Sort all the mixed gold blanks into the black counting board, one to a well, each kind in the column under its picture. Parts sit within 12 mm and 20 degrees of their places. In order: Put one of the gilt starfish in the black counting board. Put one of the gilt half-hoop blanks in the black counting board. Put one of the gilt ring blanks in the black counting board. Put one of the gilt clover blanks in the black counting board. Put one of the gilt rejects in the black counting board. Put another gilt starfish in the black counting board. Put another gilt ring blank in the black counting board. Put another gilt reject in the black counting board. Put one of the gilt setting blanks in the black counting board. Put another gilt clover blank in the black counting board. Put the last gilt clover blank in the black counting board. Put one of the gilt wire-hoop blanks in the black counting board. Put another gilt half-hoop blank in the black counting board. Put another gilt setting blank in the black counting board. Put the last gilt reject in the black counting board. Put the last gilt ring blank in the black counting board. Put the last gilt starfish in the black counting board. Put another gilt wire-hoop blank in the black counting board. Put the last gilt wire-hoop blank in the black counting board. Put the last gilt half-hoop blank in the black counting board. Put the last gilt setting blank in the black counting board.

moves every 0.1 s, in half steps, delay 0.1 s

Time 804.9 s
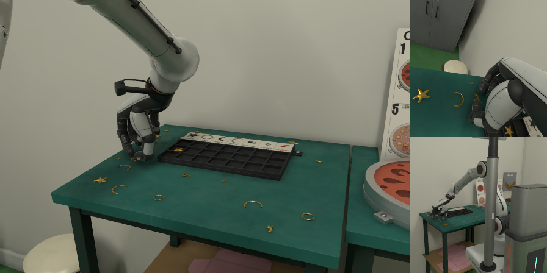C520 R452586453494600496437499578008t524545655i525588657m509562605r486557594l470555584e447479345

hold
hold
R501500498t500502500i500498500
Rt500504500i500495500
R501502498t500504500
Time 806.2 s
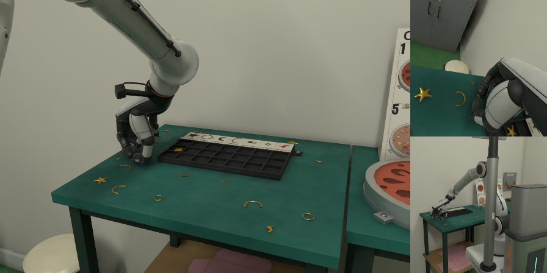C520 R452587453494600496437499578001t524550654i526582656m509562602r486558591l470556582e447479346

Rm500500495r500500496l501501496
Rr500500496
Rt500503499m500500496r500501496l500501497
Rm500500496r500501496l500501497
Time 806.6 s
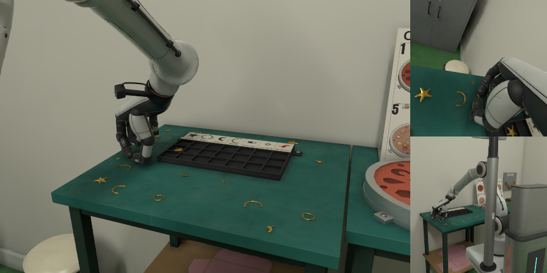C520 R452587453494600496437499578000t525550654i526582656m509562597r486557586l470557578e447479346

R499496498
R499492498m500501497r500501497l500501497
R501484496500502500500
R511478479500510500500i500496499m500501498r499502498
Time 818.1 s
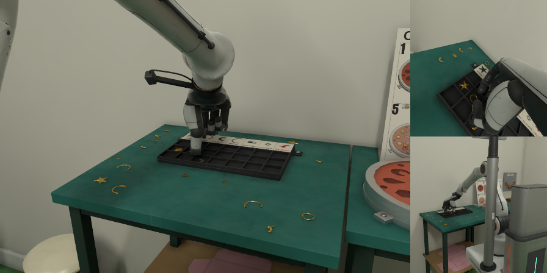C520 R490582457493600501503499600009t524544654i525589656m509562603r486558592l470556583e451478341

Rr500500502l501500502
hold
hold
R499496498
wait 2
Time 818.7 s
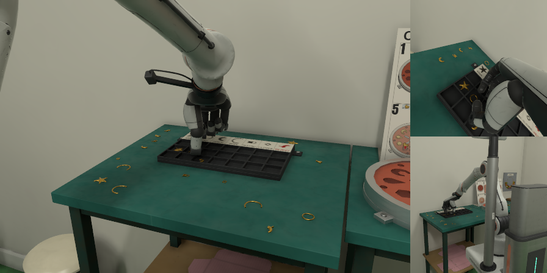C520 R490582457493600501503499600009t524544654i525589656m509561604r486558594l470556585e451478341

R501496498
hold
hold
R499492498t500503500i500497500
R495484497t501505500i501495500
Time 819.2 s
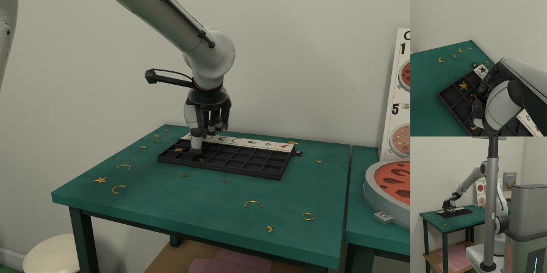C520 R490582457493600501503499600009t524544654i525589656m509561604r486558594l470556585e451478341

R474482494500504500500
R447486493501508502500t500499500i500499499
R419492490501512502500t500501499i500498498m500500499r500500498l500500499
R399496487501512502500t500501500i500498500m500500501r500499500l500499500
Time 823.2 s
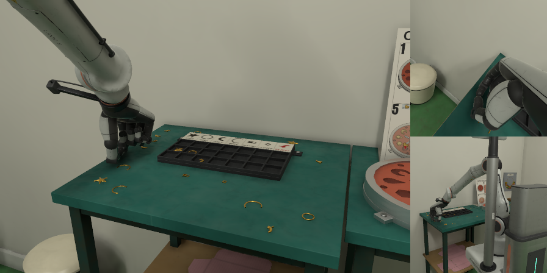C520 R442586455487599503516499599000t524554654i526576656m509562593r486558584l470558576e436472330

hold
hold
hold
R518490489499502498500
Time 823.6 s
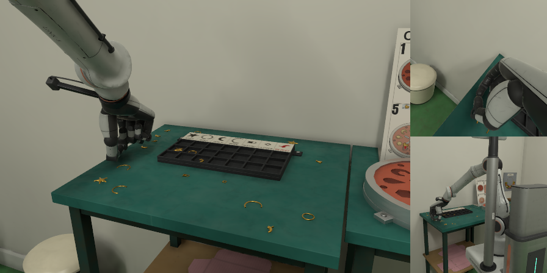C520 R442585455487599503516499599000t524554654i526576656m509563593r486559583l469558575e436472329

R542482479
R570480465500504500500
R592484456499504498500
R609490449
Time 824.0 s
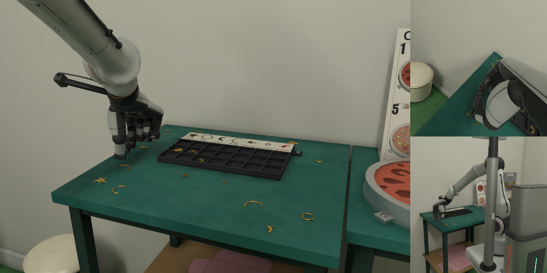C520 R453582449488599503518499598000t524554654i526576656m509563593r486559583l469558575e437471324

R614498448498502499500
R616500447498504499500
R616498445
R618498445499502496500
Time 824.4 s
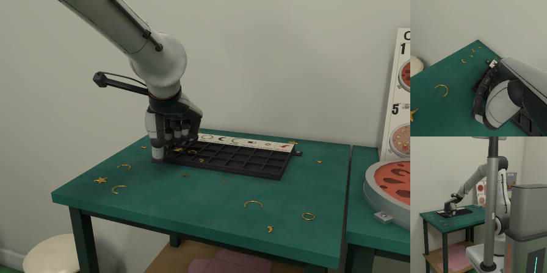C520 R477581438489599504520499598000t524554654i526576656m509563593r486559583l469558575e440471321

R616500447499504496500
R616500447497504497500
R615500449497504497500
R603500467
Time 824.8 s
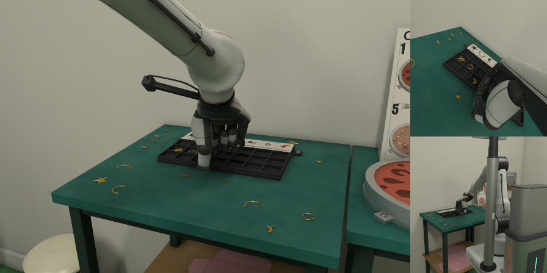C520 R500581428490599504522498597000t524554654i526576656m509563593r486559583l469558575e444471322

R591500491497502497500
R571500527497502497500
R551500555499504496500
R535500563499504496500
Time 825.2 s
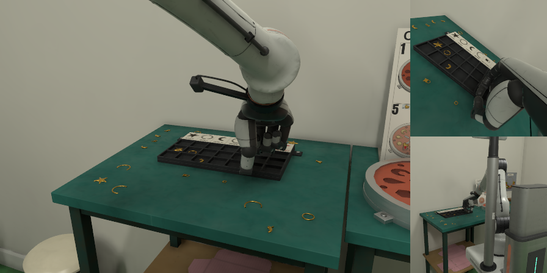C520 R520581426491600503524499597000t524554654i526576656m509563593r486559583l469558575e453474328

R525498556499504496500
R516498545
R511498534501502496500
R505504519
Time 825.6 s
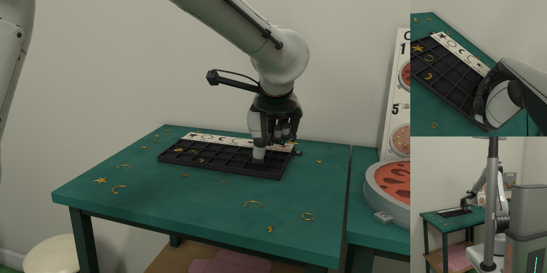C520 R527581438492600502526501597000t524554654i526576656m509563593r486559583l469558575e460478336

R500510506
hold
hold
R498498499
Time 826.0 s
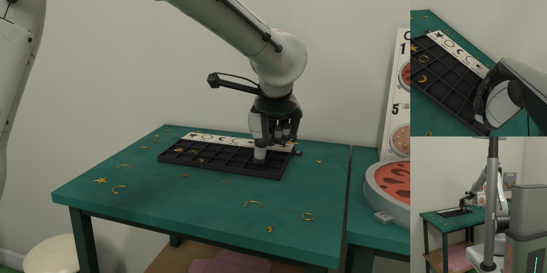C520 R528583440493600502527500596000t524554654i526576656m509563593r486559583l469558575e461479338

hold
hold
hold
R499498502i500499499
R499496504t500499500i500499500
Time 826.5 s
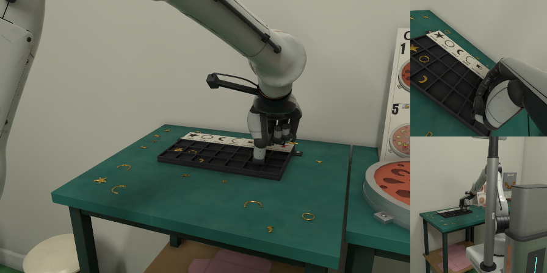C520 R527583441494600502527500596000t524554654i526576656m509563593r486559583l469558575e461479338

Ri500501500
R499494498t500498500i500502500
Rt500497500i500503500
Rt500495500i499507500m500499504r500498504l501498503
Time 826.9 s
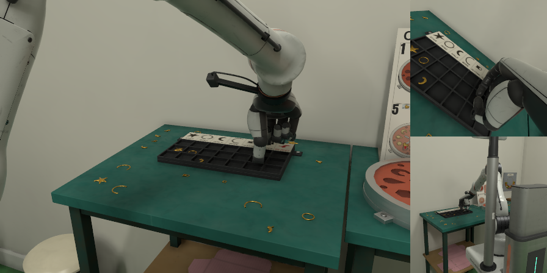C520 R527582441494600502527500596000t524552654i526578656m509563593r486559583l469558575e461479338

Rt500497500m500499507r500497505l501497504
Rm500500506r500497505l501497505
Ri500501500m500501505r500498504l501498504
R499492498m499501505r500500503l500500503
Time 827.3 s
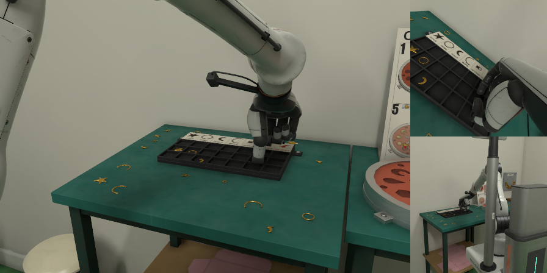C520 R527582441494600502527500596002t524549654i525584657m509562600r486556589l470554581e461479338

R503486497502504499500m499500503r500500503
R522482496502514499500m500500503l500501502
R546484494500526500500m500500503r500501502l501501502
R566490491500540500500r500501502
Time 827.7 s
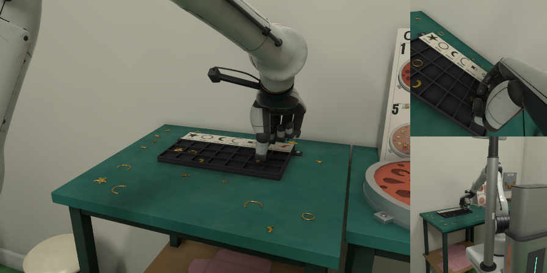C520 R531580441494600503534499594002t524549654i526584657m509562603r486556592l469555583e461479337

R574496491500550500500r500501502l500500501
R578500490499552498500l500500501
R576500491499550498500
R572504490499550496500
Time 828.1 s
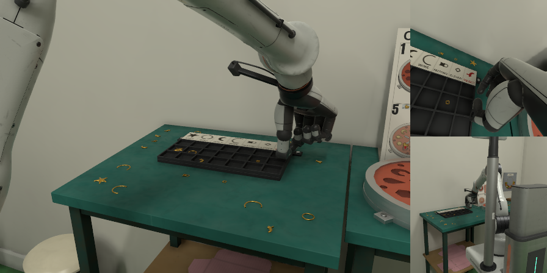C520 R549580439494600505568500573002t524549654i526584657m509562605r486557594l470555585e464481339

R566506491499550496500
R561508495499548496500
R548514496499540496500
R536518495499530496500
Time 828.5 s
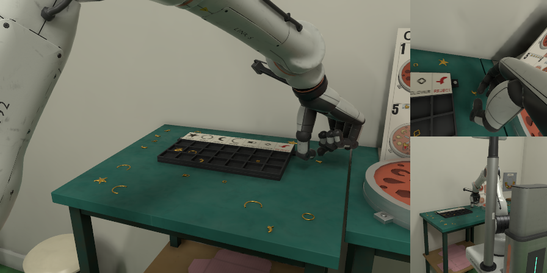C520 R562582438496600507589501545002t524549654i526584657m509562605r486557594l470555585e468485344

R520510497498518494500
R506502498
hold
hold
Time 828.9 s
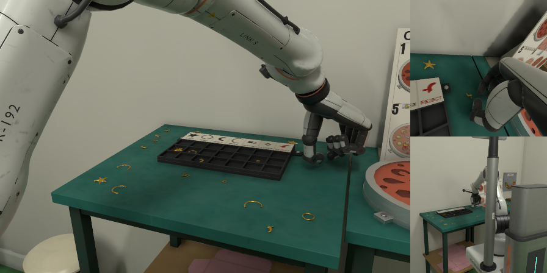C520 R565584437498600507593499538002t524549654i526584657m509562605r486557594l470555585e469486345

hold
R499498498
R498498499
hold
hold
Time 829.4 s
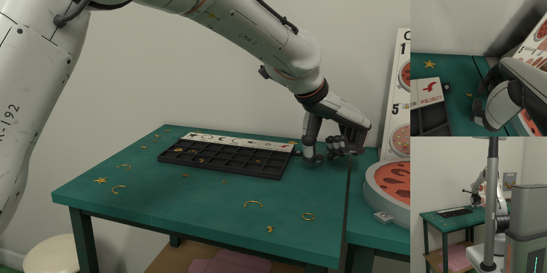C520 R565584437499600507592499538002t524549654i526584657m509562605r486557594l470555585e469486345

R498500501
R493506514501498502500
R491512527501496502500
R493514522
R498512507
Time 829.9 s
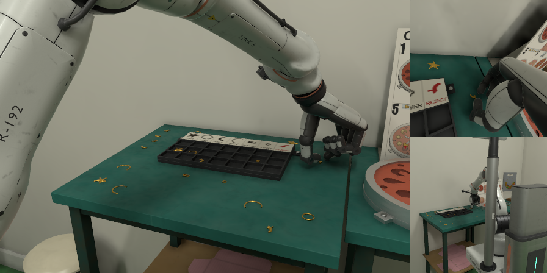C520 R564585441498600507592499539002t524549654i526584657m509562605r486557594l470555585e470487347

R499504498
hold
hold
Rt500504501i500496501
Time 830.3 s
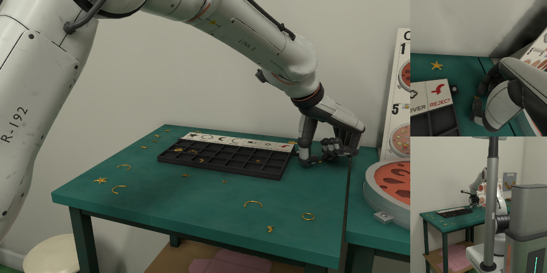C520 R564587442498600507592499540002t524549654i526584656m509562605r486557594l470555585e470488348

hold
Rt500504500i500496500
R498504499t500504500i500495500
hold
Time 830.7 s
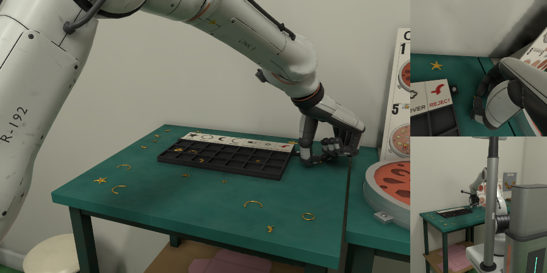C520 R564587442498600507592499540000t524554654i526579656m509562605r486557594l470555585e470488348

Rt500503500i500496500
Rt500504500i500496500
Rt500500499i500499500
Rt501502498i501497498m500500497r500501497l501500498
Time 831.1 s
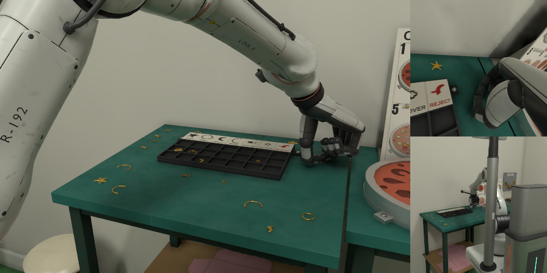C520 R564586442498600507592499540000t524556655i526577657m509562605r486557594l470555585e470488348

Rm500500495r500500496l501501496
Rt500503499r500500496
Rt500503499i500497499m500500495r500500496l501501496
Rm500500496r500500496l500501497
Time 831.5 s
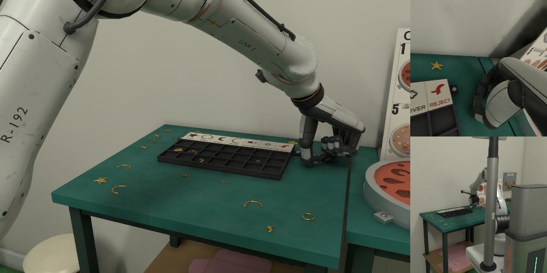C520 R564587442498600507592499540000t525556654i527577656m509562600r486557589l470556580e470488348

Rm500500496r500501496l500501497
Rm500500496r500501496l500501497
R499496498m500500496r500501496l500501497
R498490499
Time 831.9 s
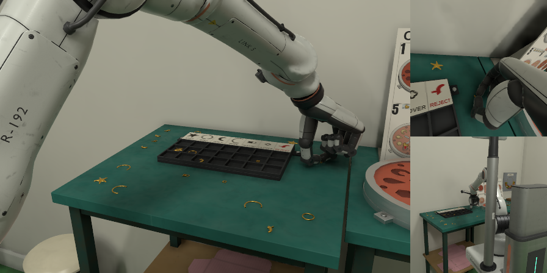C520 R564587442498600507592499540000t524556654i526577656m509562595r486558585l470558577e470488348

R490480492m500501497r499502498l500501498
R478468485
R458470474
R439486464
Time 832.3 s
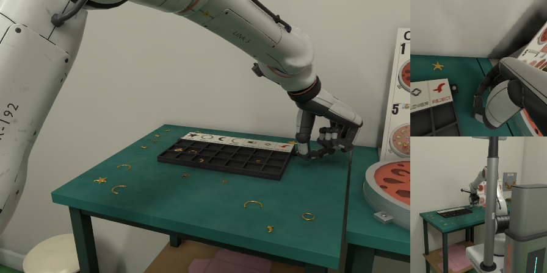C520 R559582439498600507592499540000t524555654i526577656m509563591r486560582l469559574e465484344

R429496467r500501499
R426498478
R434500492
R445500504
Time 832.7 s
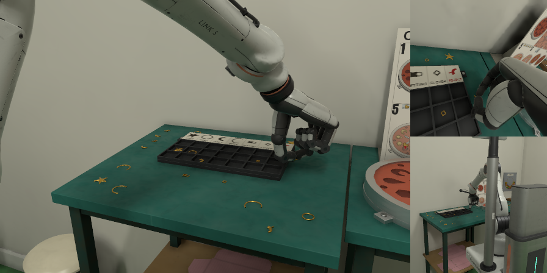C520 R544581434499600508592498539000t524555654i526577656m509563591r486560581l469559574e456478337

R457500509
R468498510498498501500
R479504507
R490510503
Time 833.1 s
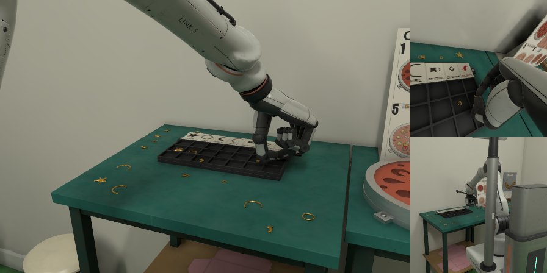C520 R537581436499600507592498540000t524555654i526577656m509563591r486560581l469559574e453477337

R498512499
R499506498501500502500
hold
hold
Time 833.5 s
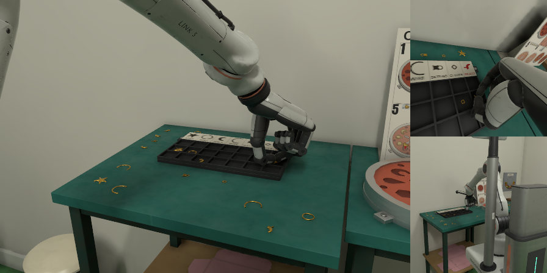C520 R536583437498600507592499540000t524556654i526577656m509563591r486560581l469559574e454477338

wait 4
R501498498
hold
hold
hold
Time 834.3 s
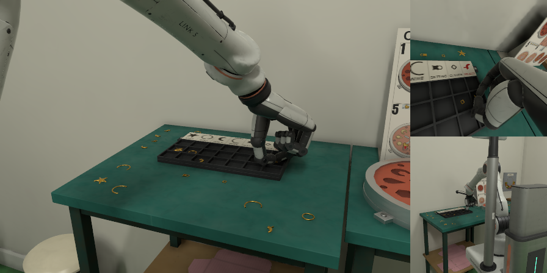C520 R536583437498600507592499540000t524555654i526577656m509563591r486560581l469559574e454477338

R499496498t500501499i500498499
R500494500t501500500i500499500
R502494499t500499500i500501500
R499494498t500498500i500502500
Rt500497500i500503500
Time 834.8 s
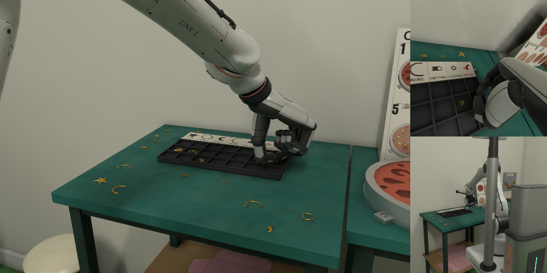C520 R537583437498600507592499540000t525554654i526578656m509563591r486560581l469559574e454477338

R499496498t500495500i499506500m500498504r500498504l500499502
Rm500499507r500497505l501496505
Rr500496506l501497505
R499496498t500498500i500502500m500500503r500497505l500499503
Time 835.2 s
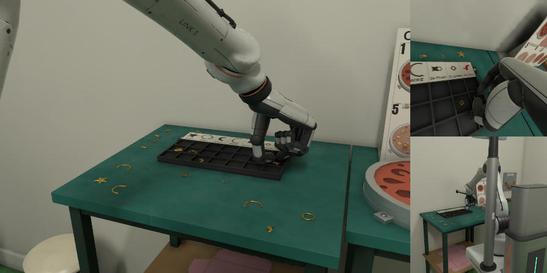C520 R537583437498600507592499540001t524550654i525583656m509562596r486558586l469556578e454477338

R499490498t500494500i499505500m500500503r500498504l501500502
R501484502500502500500m500500503r500500503l501500502
R513484526502510501500m500500503r500501502l501500502
R527488555504518501500i500501500m500500503r500501502l500500503
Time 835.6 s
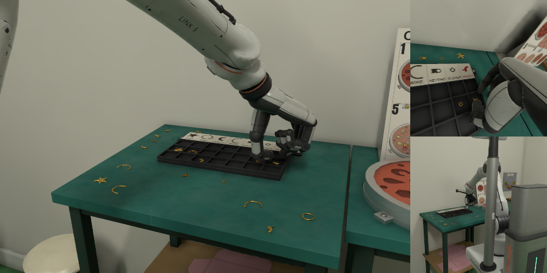C520 R537580438498600507592499539009t524545654i525588657m509562600r486555591l470556581e454477338

R542496584509526502500m500500503r500501502
R551502602511532501500m500500503r500501502l500500503
R552508604511534501500m499500503
R548510597512532499500
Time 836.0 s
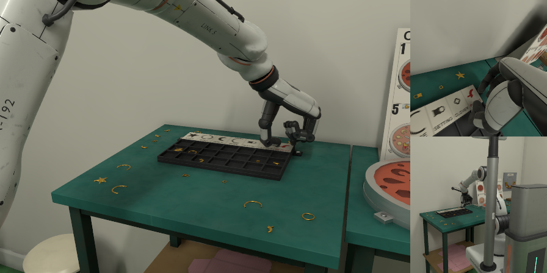C520 R547580457497599513598500519010t524544654i525589657m509561604r486557593l469556584e461486351

R538506573512528497500
R526502551510522497500
R513506528506512498500
R504516507
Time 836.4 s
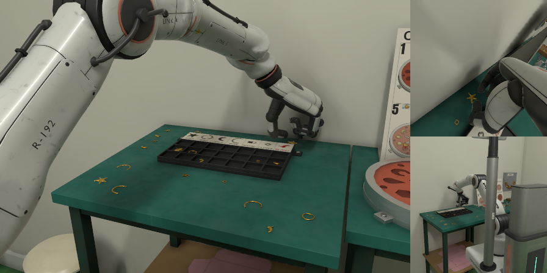C520 R554582472500598520600500499010t524544654i525589657m508561605r486557593l469556585e468502367

R500512500
R499504498
hold
hold
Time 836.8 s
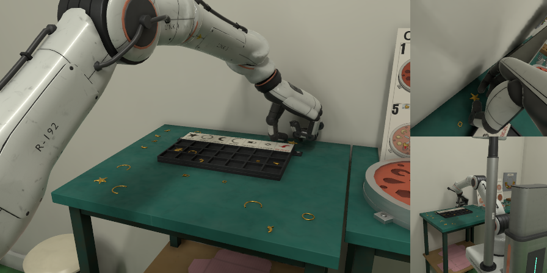C520 R555584473501598520600499499010t524544654i525589657m508561605r486557593l469556585e468502368

R503504510502502499500
R503510520502506499500
R500514516
R499510504
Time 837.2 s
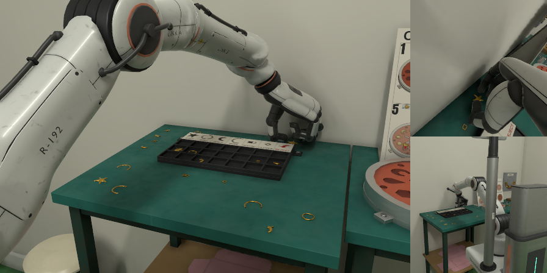C520 R555586476501598521600499496010t524544654i525589656m508561605r486557593l469556585e469506370

R499504498
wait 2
Rt500504501i500495501
hold
R499502498
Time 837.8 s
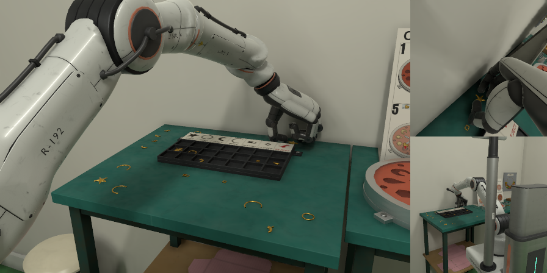C520 R555587476502598521600499496009t525545654i525588656m508561605r486557593l469556585e469506370

Rt500503500i501495500
Ri501494500
Rt500503500
Rt499503500i500495500
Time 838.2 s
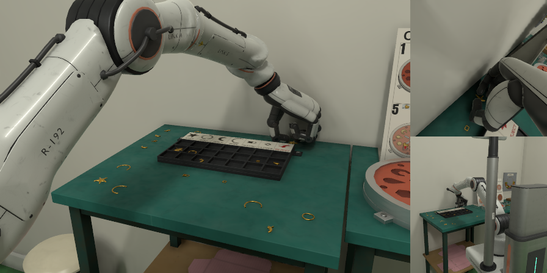C520 R555586476502598521600499496000t525549654i526581657m508561605r486557593l469556585e469506370

Rt500499500i500499499
Rt500501499i500497498m500501497r500500497l501500497
R497502497m501500495r500500496l501501496
Rt500503499i500496498r500500496
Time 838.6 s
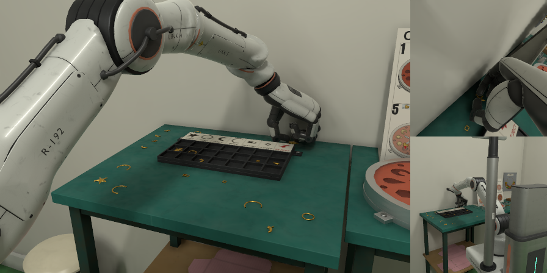C520 R555587476502598521600499496000t525549654i526580657m509562603r486557592l470556583e469506370

Rm500500495r500500496l501501496
Rm500500495r500500496
Rr500501496l500501497
Rm500501497l500501497
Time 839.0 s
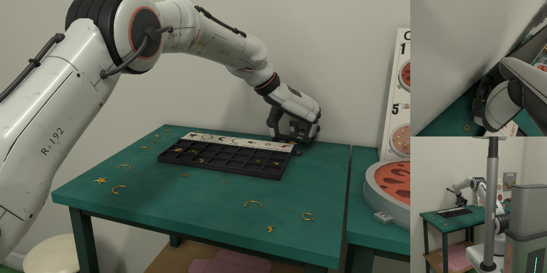C520 R555586476502598521600499496000t525549654i526580657m509562597r486557587l470557578e469506370

R499494498
R499488498t500502500i501496499r499502499l500500499
R489480499498496499500r499501500
R471470501498488499500t500501500m500500501l500499501
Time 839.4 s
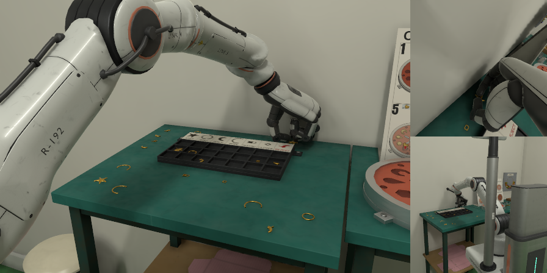C520 R555586476501598521600499497000t525551654i526578656m509563595r486558585l470558576e469505370

R443472504498482501500t500501500i500499500m500500502r500500501
R420486504496480501500t500502501i500499501m499499511r500499509l501498508
R440496501t500505501i500497501
R479498499498496501500m500500507
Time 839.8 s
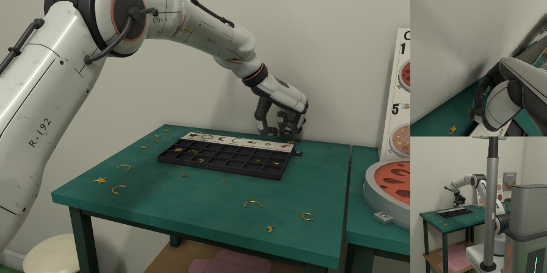C520 R544581477500598519600499508000t525552654i527576656m509562598r486558587l469556579e464499367

Rt500505500
R501500498t500501499
Rt500502498i500497498m500500498r500500498l500500498
Rm500500497r500500497l501500497
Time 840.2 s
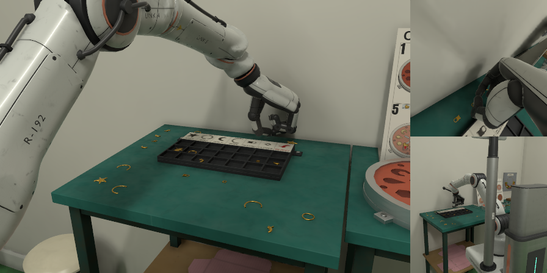C520 R541581477499598518600499510000t525556655i527575657m509562605r486558594l470556584e463498367

R520498491502504499500t500500499i500499499r500500497
R549496483502510499500t500494500i499507500m499500500r500499500l501500500
R562498478504514501500t500489502i498513500m499500503r500500503l500500502
R555498480504514501500t500490500i498514500r500500503
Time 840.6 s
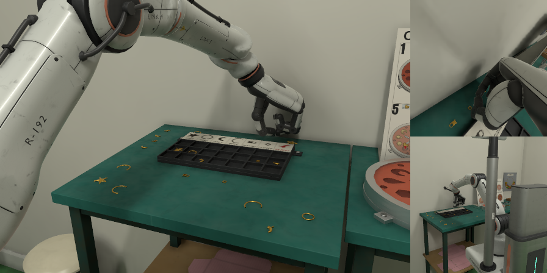C520 R546581475500598518600499506000t524555654i526575656m509562602r486557591l470556582e465499367

R535506485504510499500t500493500m500500502l500500502
R513514495502504499500
R501514498t500499500
hold
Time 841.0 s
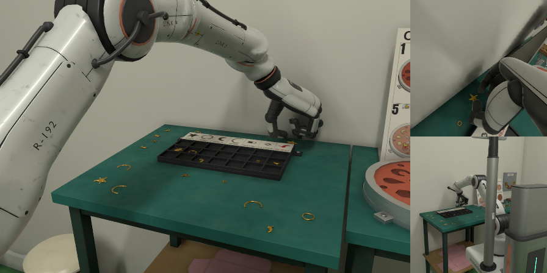C520 R554583473500598521600500499010t524544654i525589656m509562605r486557594l470555584e468501367

hold
hold
R501506512
R502512522
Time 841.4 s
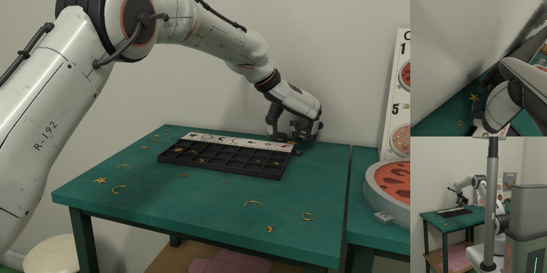C520 R554584473501598521600499499010t524544654i525589656m509562605r486557594l470555585e468502368

R501516518
R499508504
R499502498
R499502498
